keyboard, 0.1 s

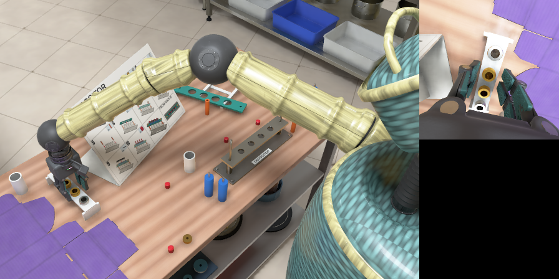R -402 1034 783, 0 100 1, -71 1 -71, 48. Base. Camera 1106, 1 72 69, 100 -2 0

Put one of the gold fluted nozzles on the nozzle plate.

> a1 f3
